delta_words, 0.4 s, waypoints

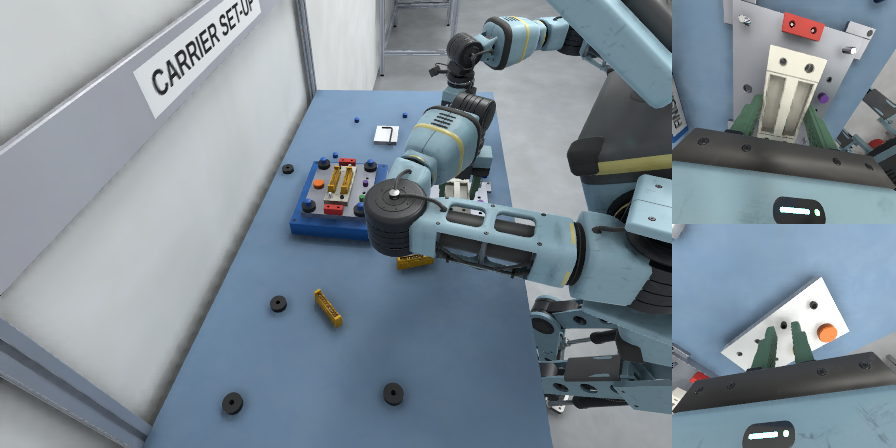R 291 614 988, 0 100 0, 58 0 82, 21. L 234 611 678, 0 100 0, 98 0 -20, 58. Base. Camera 670, -6 71 70, 100 9 0

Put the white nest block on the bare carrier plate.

R tipaway 0 L down 11 tipleft 1 close 10 B500500500
